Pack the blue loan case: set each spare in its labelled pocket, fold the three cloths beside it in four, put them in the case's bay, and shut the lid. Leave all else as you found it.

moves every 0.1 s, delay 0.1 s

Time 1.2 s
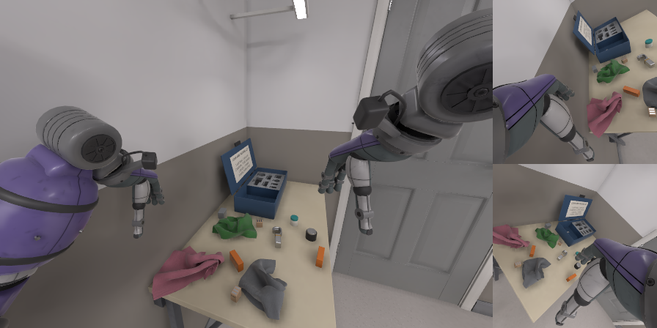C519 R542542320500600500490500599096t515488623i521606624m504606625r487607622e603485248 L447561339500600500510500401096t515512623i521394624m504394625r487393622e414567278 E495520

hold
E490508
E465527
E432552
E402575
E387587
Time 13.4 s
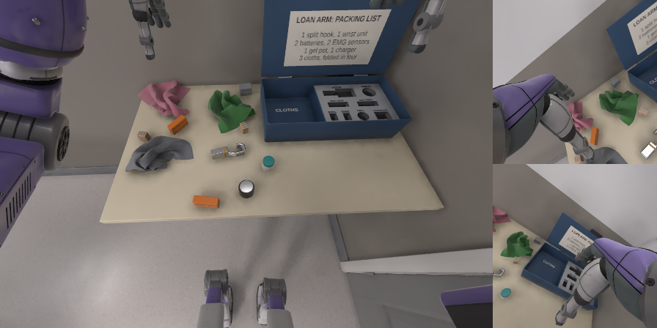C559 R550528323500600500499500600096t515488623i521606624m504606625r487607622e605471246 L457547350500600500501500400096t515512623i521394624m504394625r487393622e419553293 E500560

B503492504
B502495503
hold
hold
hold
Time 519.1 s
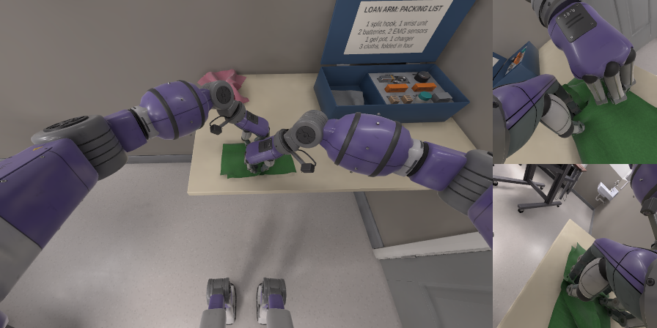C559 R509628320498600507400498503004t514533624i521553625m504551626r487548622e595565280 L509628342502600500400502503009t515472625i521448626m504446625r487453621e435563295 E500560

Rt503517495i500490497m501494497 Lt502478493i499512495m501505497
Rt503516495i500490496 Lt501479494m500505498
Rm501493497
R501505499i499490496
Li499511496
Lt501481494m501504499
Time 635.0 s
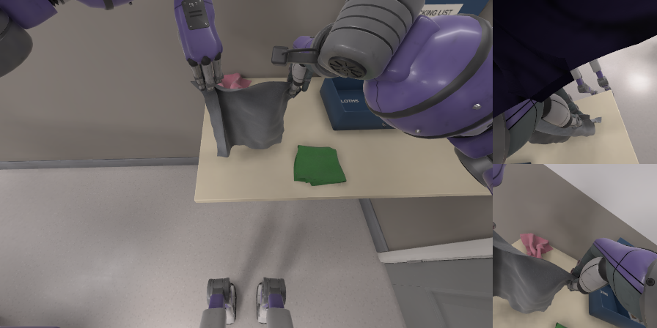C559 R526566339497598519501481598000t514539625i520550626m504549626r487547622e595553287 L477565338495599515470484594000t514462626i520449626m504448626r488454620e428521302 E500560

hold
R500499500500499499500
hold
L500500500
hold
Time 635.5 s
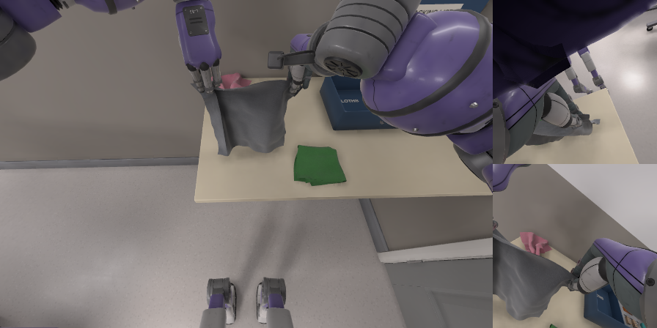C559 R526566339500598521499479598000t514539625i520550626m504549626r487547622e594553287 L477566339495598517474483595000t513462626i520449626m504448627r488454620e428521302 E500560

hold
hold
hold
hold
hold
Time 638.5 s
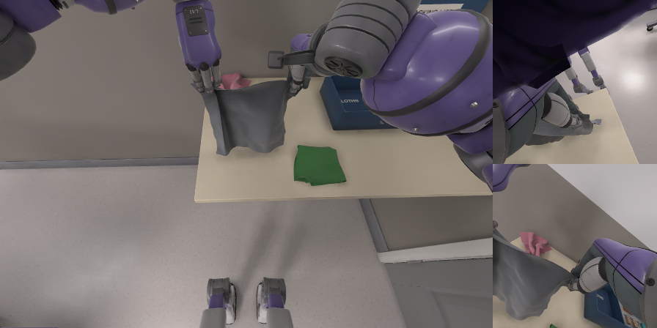C559 R526566339500598521499479598000t514539625i520550626m504549626r487547622e594553287 L477566338495598517473483595000t513462626i520449626m504448627r488454620e428521302 E500560

hold
hold
hold
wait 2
B497500500
B487500500
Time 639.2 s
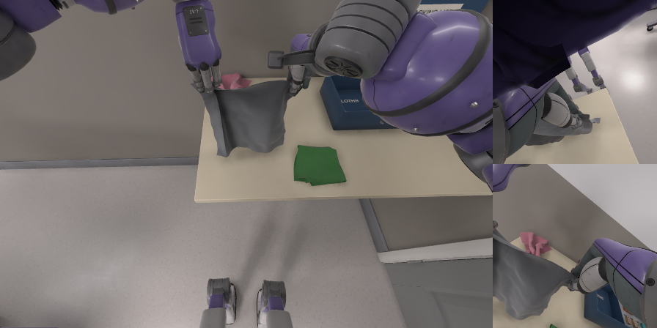C559 R526566339500598521499479598000t514539625i520550626m504549626r487547622e594553287 L477566338495599517473483595000t513462626i520449626m504448627r488454620e428521302 E500560

B472500501
B458500501
B447500501
B440500501
B439500501
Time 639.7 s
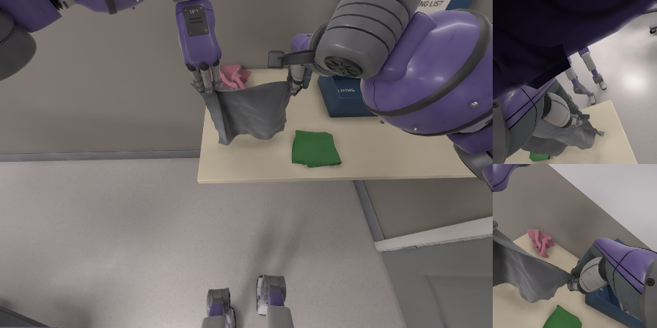C559 R526566339500598521499479598000t514539625i520550626m504549626r487547622e594553287 L477566338495599517473483595000t513462626i520449626m504448627r488454620e428521302 E500560

B441500501
B447500501
B456500501
B468500500
B484500500
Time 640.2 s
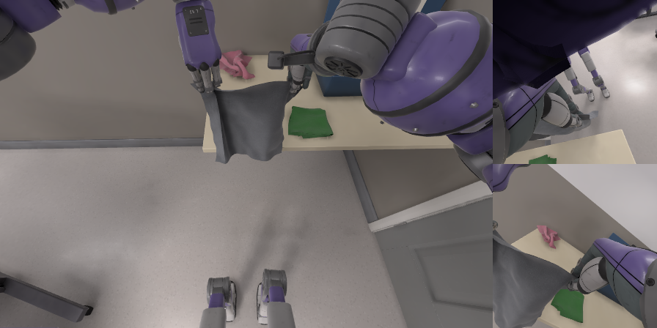C559 R526565339500598521499479598000t514539625i520550626m504549626r487547622e594553289 L477566339495598517473482595000t514462626i520449626m504448627r488454620e428521303 E500560

hold
hold
hold
hold
hold
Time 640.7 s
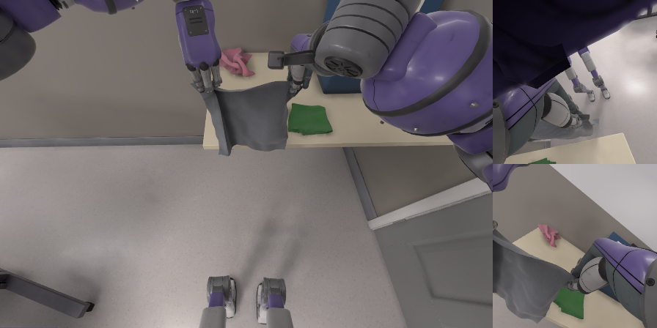C559 R526566339500598521499479598000t514539625i520550626m504549626r487547622e594553287 L477566339495598517473483595000t513462626i520449626m504448627r488454620e428521302 E500560

hold
hold
hold
R501502496e501506502 L500502496
R502505491 L500505491e491503498
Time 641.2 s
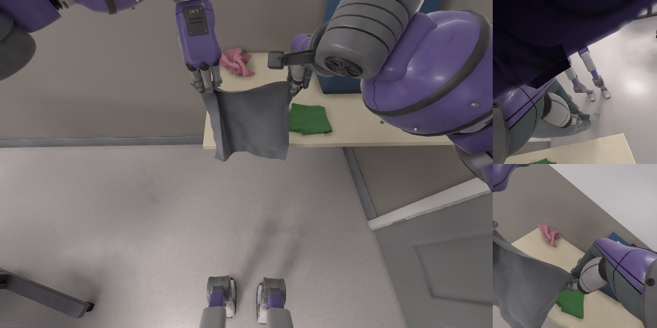C559 R526565338500598521499479598000t514539625i520550626m504549626r487547622e594552287 L477565338495598517473483595000t514462626i520449626m504448627r488454620e428521302 E500560

R503509487 L499509487e488499496
R503510486 L499509486e488497495
R503516488500501500500 L500515489500501500500e492504497
R502518493 L500517494500502500500e495507498
R502519497 L500519497501502500500
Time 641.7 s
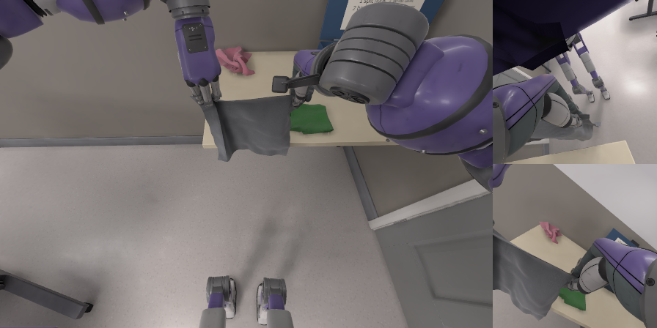C559 R528571332500598521500479598000t514539625i520550626m504549626r487547622e597556283 L477571332495598517475482595000t513462626i520449626m504448627r488454620e423521300 E500560

R501521499501500500500 L499521498502502500500
R501522500502500500500 L499522499502503500500
R501523500 L499523500503503500500
R501524500502500500500 L500524500503503501500
R500524500 L499523500502502501500
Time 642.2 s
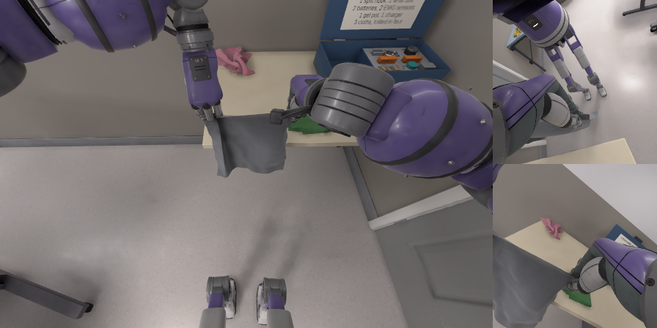C559 R528583332500597524500476597000t514539625i520550626m504549626r487547622e599561278 L476583331495597522479478595000t513462626i520449626m504448627r488454620e422527300 E500560

R500523500501500500500 L500523499502502500500e499507499
R500523500502500500500 L499523499503502500500
R500522500 L500522500503502501500
R500523501502500500500 L500523501503502501500
R500522503503500500500e502506493 L500521504503502500500
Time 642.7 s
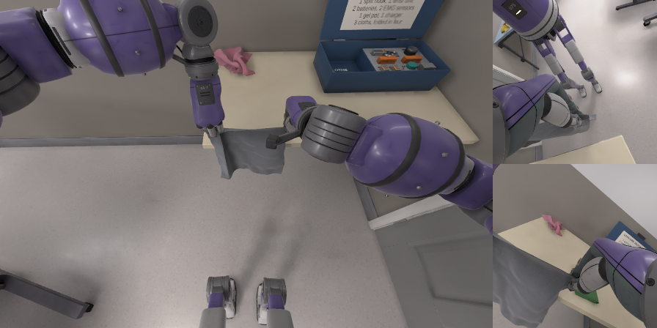C559 R528595332500596527500473596000t514539625i520550626m504549626r487547622e600567273 L476595332495596526483473595000t514462626i520449626m504448627r488454620e422532300 E500560

R500521505503500500500 L500520506503501500500
R500520508503500500500 L500521508503501500500
R500520510503500501500 L500521509503502501500
R500520510503499501500 L500519510503501501500
R501518510503499500500 L500517511503501500500
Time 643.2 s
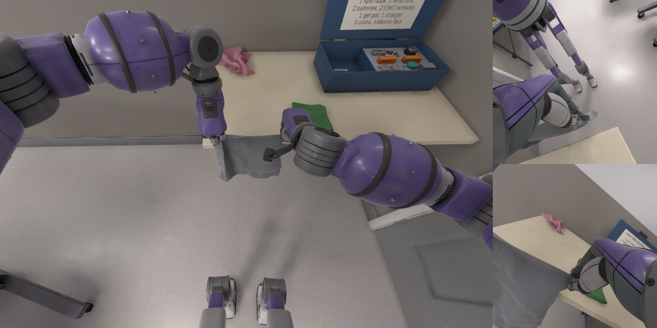C559 R528606336500595532500468595000t514539625i520550626m504549626r487547622e599570270 L476606336495595532486468594000t513462626i520449626m504447627r488454620e425537300 E500560

R501513508503500500500 L499514509502501500500
R500509507 L500510506
R500505504 L501505503501500500500
R500502501
hold
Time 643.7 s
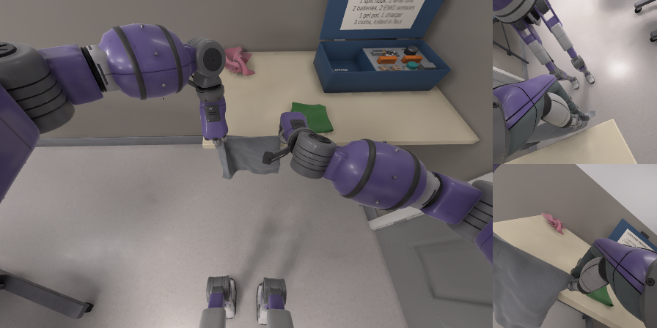C559 R528610339500594534500466594000t514539625i520550626m504549626r487547622e598572269 L476611339495594534486466593000t513462626i520449626m504447627r488455620e426539300 E500560

hold
hold
hold
hold
R501500501 L499499501
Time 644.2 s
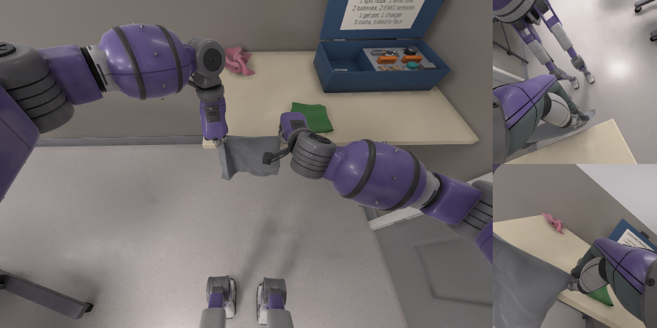C559 R528610339500594534500466594000t514539625i520550626m504549626r487547622e598572269 L476610339495594534486466593000t513462626i520449626m504447627r488455620e426539300 E500560

hold
hold
hold
hold
hold
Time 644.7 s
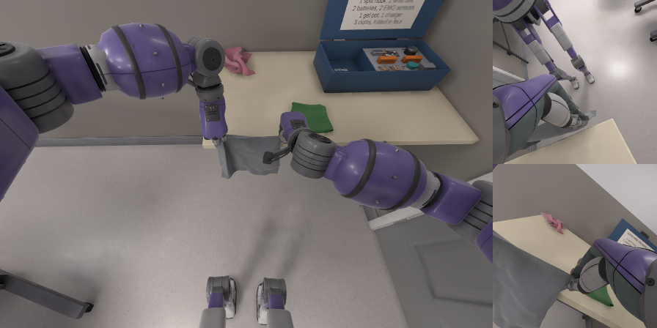C559 R528610340500594534500466594000t514539625i520550626m504549626r487547622e598572269 L476610339495594534486466593000t513462626i520449626m504447627r488455620e426539300 E500560

hold
hold
R499505504502500500500 L501505504502500501500
R498509507504500500500 L501509507504500501500
R499507505 L501508505
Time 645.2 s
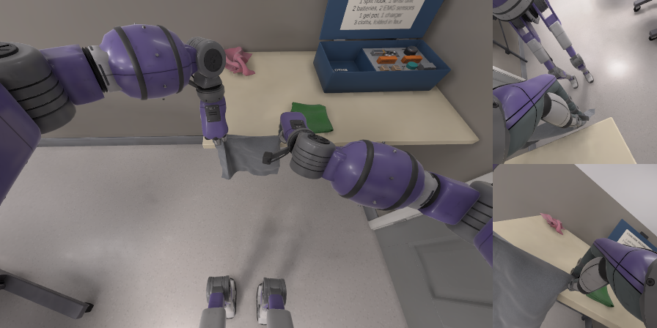C559 R528612341500593537500463593000t514539625i520550626m504549626r487547622e597573269 L476612341495593536487463592000t513462626i520449626m504447627r488455620e427540301 E500560

hold
R500500500
hold
hold
hold
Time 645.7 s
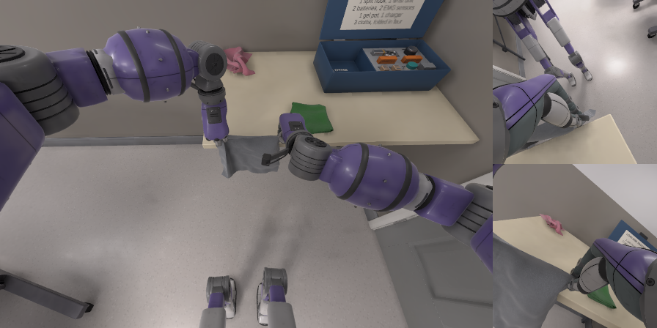C559 R528613342500593537500463593000t514539625i520550626m504549626r487547622e597573269 L476613341495593537487463592000t513462626i520449626m504447627r488455620e428540301 E500560

B503500500
B512500500
B525500500
B539500499
B550500499
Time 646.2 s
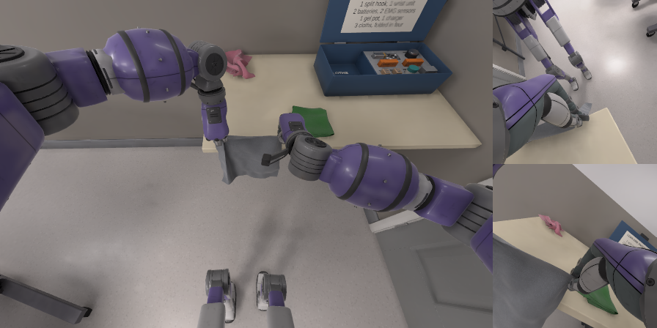C559 R528613342500593538500462593000t514539625i520550626m504549626r487547622e597573270 L476613342495593537487462592000t513462626i520449626m504447627r488455620e427540301 E500560

B557499499
B562499499
B565500499
L500501502 B563500500
B558500500
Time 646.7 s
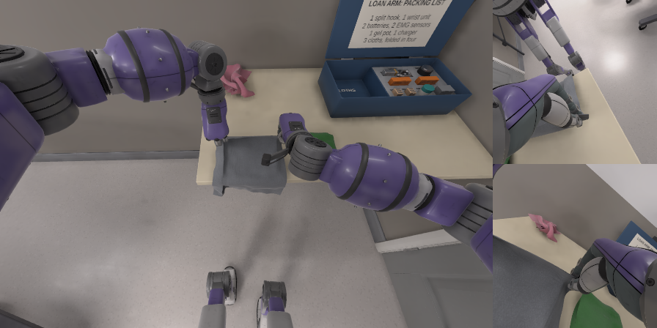C560 R528613341500593537500463593000t514539625i520550626m504549626r487547622e597573268 L476613341495593537487463592000t513462626i520449626m504447627r488455620e428540300 E500560

Lm500508496 B552499499
B542499499
B531500500
B518500500
hold
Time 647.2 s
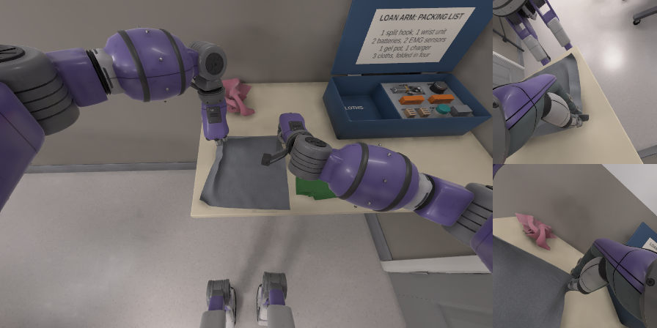C560 R528613341500593537500463593000t514539625i520550626m504549626r487547622e597573268 L476613341495593536487463592000t513462626i520449626m504447627r488455620e428540300 E500560

hold
B500500500
hold
hold
hold
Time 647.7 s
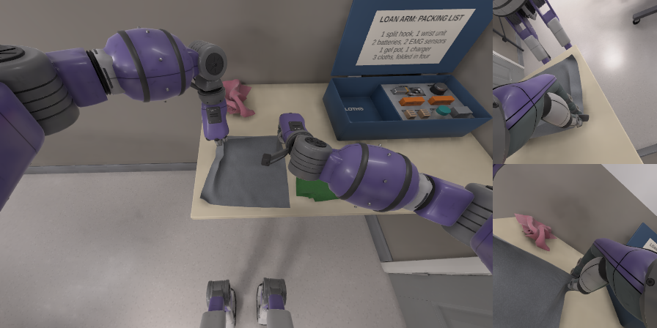C560 R528613341500593537500463593000t514539625i520550626m504549626r487547622e597573268 L476613341495593537487463592000t513462626i520449626m504447627r488455620e428540300 E500560

hold
R500499501499500500500 L500499501499500502500
R500499503 L500499503498500504500
R500497505498500500500 L501497503496500505500
R500496505497500500500 L500496503495499507500
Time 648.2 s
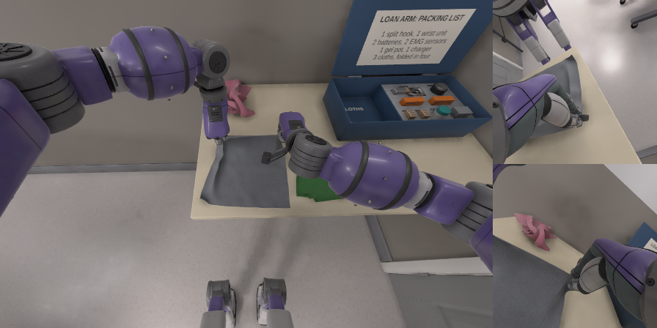C559 R528612342500593536500464593000t514539625i520550626m504549626r487547622e597573269 L476612342490594534488465593000t513462626i520449626m504447627r488455620e431540302 E500560

R500496505497500500500 L500496503495499509500
R500496504497500500500 L500496502495500509500
R500495503497499500500 L501496502494500509500
R500495502496499500500 L500496502494500509500
R500495501496500500500 L500496501495500510500
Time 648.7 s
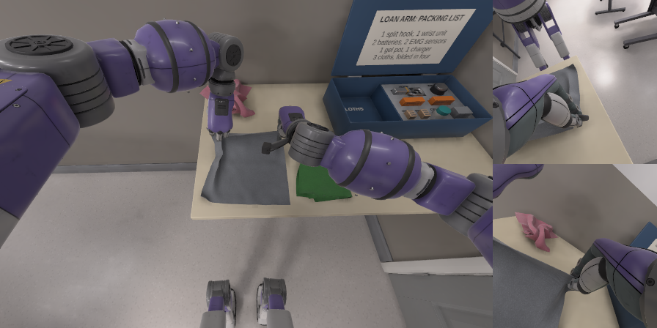C559 R528610344499596530499470595000t514539625i520550626m504549626r487547622e596571272 L476610343475594524493474596000t513462626i520449626m504447627r488455620e444540305 E500560

R500494500497500500500 L500496500496500510500
R500493499497500500500 L500496499495501510500
R500494498496500500500 L499497499495501509500
R500494498497500500500 L499498498495501509500r499498501
R501494498497500500500 L499498498496500509500
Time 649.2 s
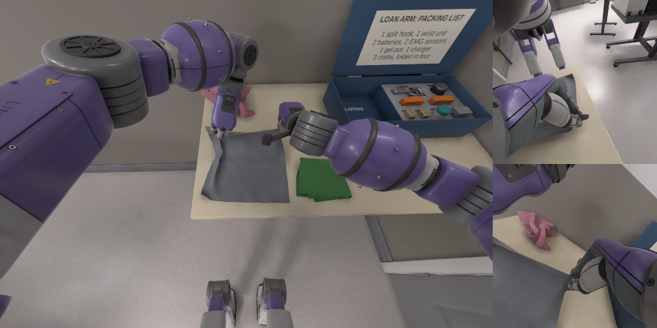C559 R527607343499597524499476597000t514539625i520550626m504549626r487547622e596569274 L475608342460590516497482598000t513462626i520449626m504447627r489456619e456540305 E500560

R501495498 L500498498497500507500
R501496498498500500500 L500498498498501505500r500498501
hold
L499500500499500501500
hold
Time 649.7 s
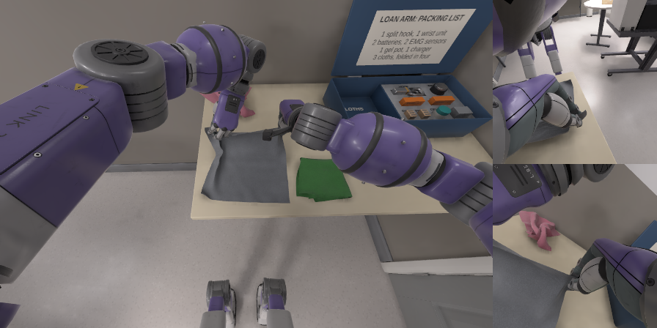C559 R527605343499598521499479598000t514539625i520550626m504549626r487547622e596568275 L475607341453587512499486599000t513462626i520449626m504447627r488456620e462541304 E500560

hold
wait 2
R501502501 L501503500
R502505502 L502505500
R503508502 L503508501
R504510502 L504509502
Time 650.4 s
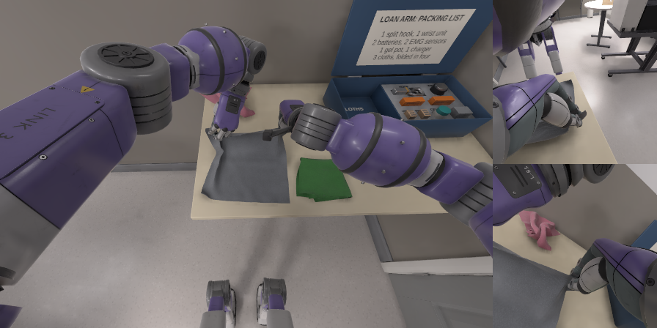C559 R528607343500598521499479598000t514539625i520550626m504549626r487547622e596568275 L476608341453587512499486599000t513462626i520449626m504447627r489456620e464543304 E500560

R504511503 L506511501
R504511503 L506510501
R503509503 L505508501
R502506502 L503506501
R501503501
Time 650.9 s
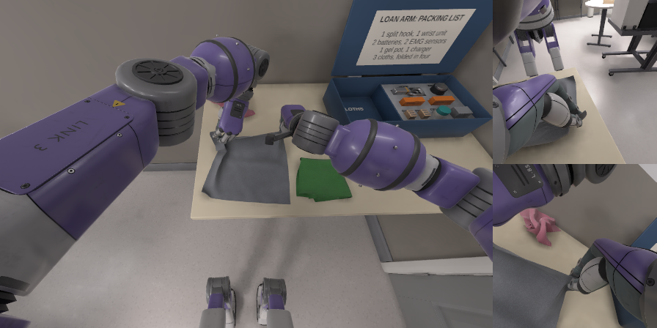C559 R530612345500598521499479598000t514539625i520550626m504549626r487547622e597570273 L478613342453587512499486599000t513462626i520449626m504447627r488456620e473547301 E500560

L501501500
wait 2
L500500500
B501500500
B510499500
B524498501
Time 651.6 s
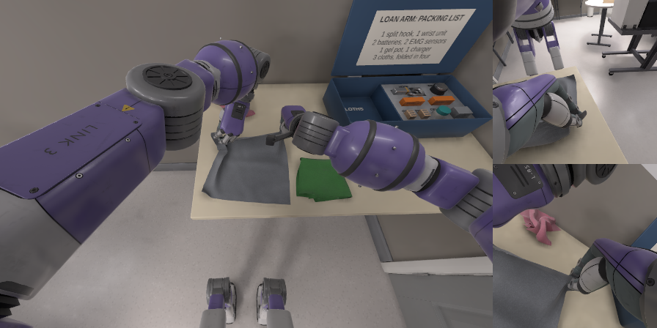C559 R530612345500598521499479598000t514539625i520550626m504549626r487547622e597570274 L479613342453587512499486599000t513462626i520449626m504447627r488455620e474547302 E500560

B536497501
B538497501
B529498501
B513500500
hold
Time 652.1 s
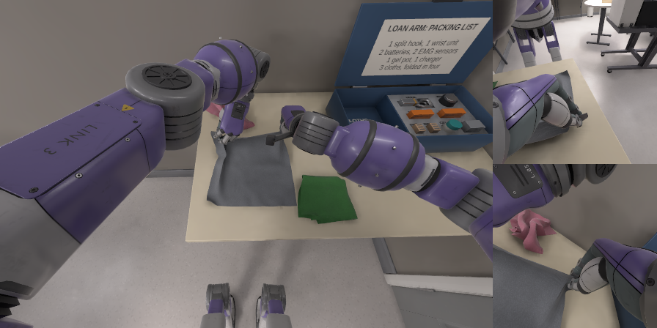C560 R530613344499598521499479598000t514539625i520550626m504549626r487547622e596570272 L478614342453587512499486599000t513462626i520449626m504447627r488455620e474547299 E500560

hold
R500500499
hold
hold
hold
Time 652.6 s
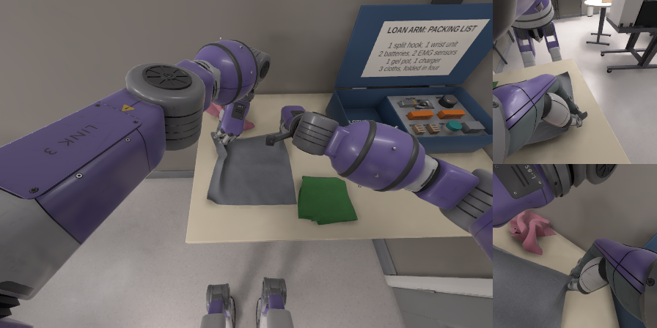C559 R530612344499598521499479598000t514539625i520550626m504549626r487547622e597570273 L479613342453587512499486599000t513462626i520449626m504447627r488455620e474547300 E500560

hold
hold
R500503501499500500500 L500502501500500498500
R500505502 L499504502501501496500
R499507504498500500500 L498507502501501494500
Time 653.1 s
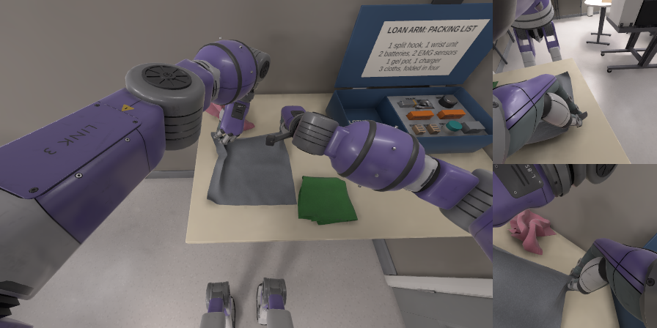C559 R530613345500598520499480598000t514539625i520550626m504549626r487547622e596570273 L479614342455588513499485599000t513462626i520449626m504447627r488455620e471547301 E500560

R499510505497500500500 L498509503501501492500
R500511506496500500500 L498510504502502491500
R500512506496500500500 L498511504502502490500
R500512506497500500500 L498511504502502490500
R500512506497500500500 L498511504502502490500
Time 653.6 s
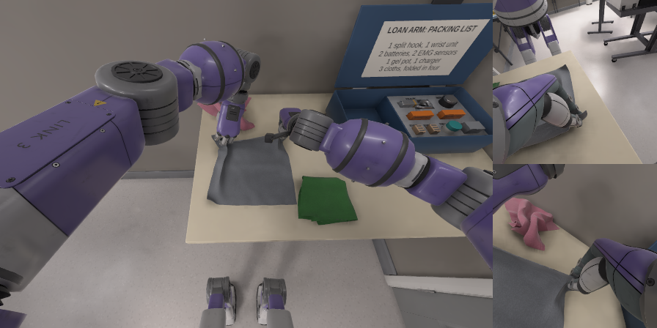C559 R530619347500599514499486599000t514539625i520550626m504549626r487547622e594571275 L478619344469594516499483598000t513462626i520449626m504447627r488455620e461547303 E500560

R500512506497500500500 L499510504502502490500
R499511506497500500500 L498510503502502491500
R499509504497500500500i499489495 L499508503501501493500
R500506503 L499506502501501495500
hold
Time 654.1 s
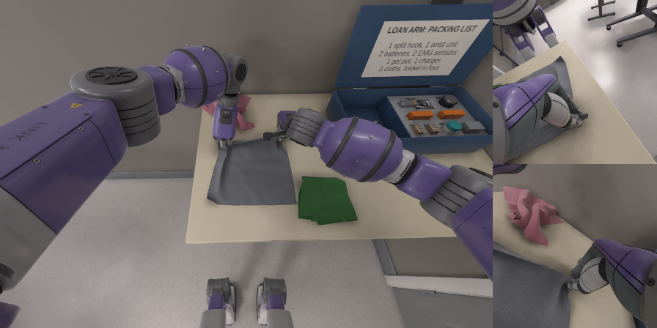C559 R529624350500600509499491600000t514540625i520550626m504549626r487547622e591572276 L478624346484597520499480598000t513462626i520449626m504447627r488454620e455549303 E500560

L500501500500500499500
R500500500
hold
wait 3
R500500499
hold
